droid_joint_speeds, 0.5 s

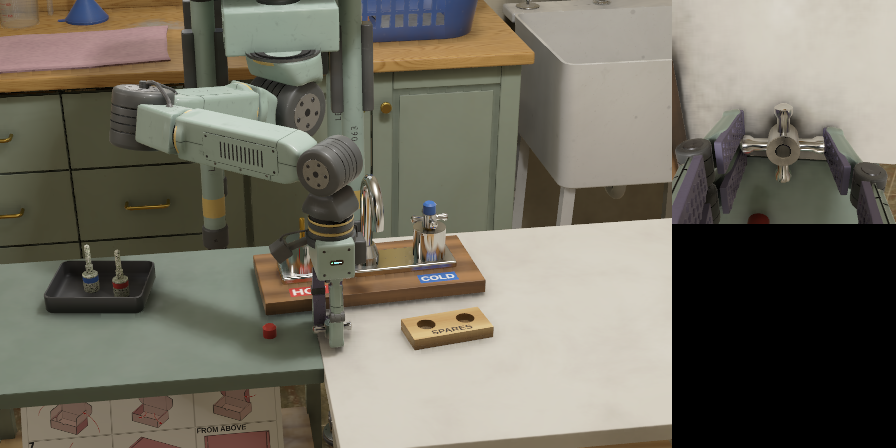R joints 48 104 -88 99 -76 90 137, 738 22 23, 0 -1 -100, 100 6 0, 55. Torso joints 595. Camera 2087 -123 838, -89 10 -44, 12 99 -2

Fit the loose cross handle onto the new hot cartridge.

[0.05, 0.24, 0.25, -0.08, 0.27, 0.23, -0.04, 0.63, 0.000]
